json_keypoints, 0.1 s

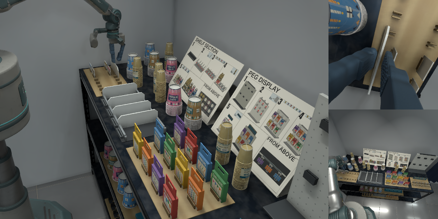R 642 368 90, -1 -2 -100, -100 2 1, 13. Base. Camera 255 -1256 746, 34 79 -51, 92 -38 2
{"arm": {"points": [642.7, 369.4, 209.9, 658.5, 367.3, 89.9, 625.5, 367.8, 90.1]}, "base": [0.0, 0.0, 0.000]}

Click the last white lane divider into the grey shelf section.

{"arm": {"points": [642.8, 370.9, 207.1, 659.0, 370.1, 87.1, 626.0, 370.4, 87.2]}, "base": [-0.2, 0.1, 0.000]}
